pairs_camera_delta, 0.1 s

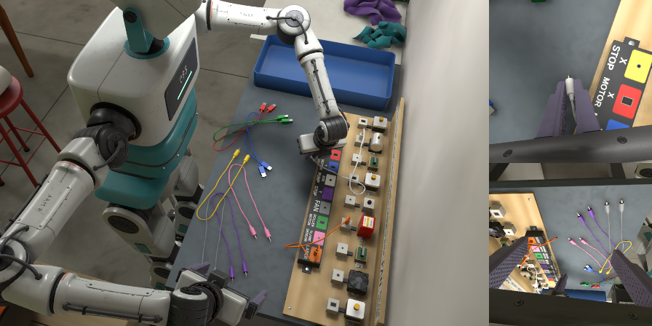R -24 256 950, 25 8 96, -89 -37 27, 128. L 208 -27 1393, -9 24 97, 98 -16 13, 12. Base. Camera 1124, 1 -60 -80

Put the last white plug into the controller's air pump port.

R: position x=+0 y=+0 z=+0 | L: position x=+0 y=-25 z=-29 rotation rx=-6.1 ry=+0.7 rz=-0.6 grip=-11 | base forward=+0 left=+0 turn_left=+0.0
